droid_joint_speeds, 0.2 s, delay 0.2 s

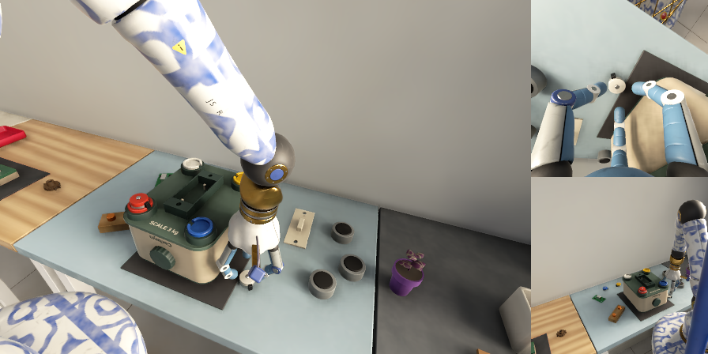R joints -1 25 -22 124 25 38 -134, 409 -87 57, -1 12 -99, -7 99 12, 43, tips 0 -29 147, 25 15 147, -25 15 147. Torso joints 541. Base. Camera 133 -267 495, 72 39 -57, 51 -86 5

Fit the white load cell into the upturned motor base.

[0.06, 0.11, 0.06, -0.02, 0.07, -0.08, -0.06, 0.70, 0.000, 0.000, 0.000, 0.000, 0.000, 0.000, 0.000, 0.000, 0.000, 0.000, 0.000, 0.000, 0.00]
